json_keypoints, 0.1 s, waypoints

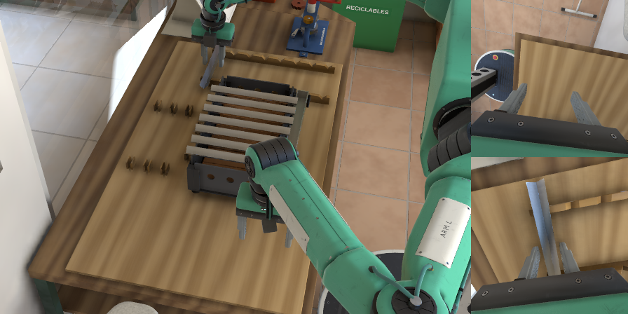R 723 -266 41, 0 0 -100, -100 -8 0, 36. L 402 373 142, -1 0 -100, 100 8 -1, 80. Base. Camera 252 1129 1121, 19 -68 -71, -96 -29 2
{"right": {"points": [723.2, -265.6, 160.5, 751.3, -264.0, 40.5, 695.2, -268.4, 40.5]}, "left": {"points": [403.0, 373.3, 262.1, 452.0, 377.3, 141.8, 352.6, 369.3, 142.4]}, "base": [0.0, 0.0, 0.000]}

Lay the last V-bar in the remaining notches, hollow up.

{"right": {"points": [722.6, -265.0, 161.7, 733.3, -265.2, 41.8, 713.1, -266.9, 41.7]}, "left": {"points": [402.7, 373.6, 261.8, 451.9, 377.3, 141.6, 352.5, 369.5, 142.0]}, "base": [0.4, 0.6, -0.001]}
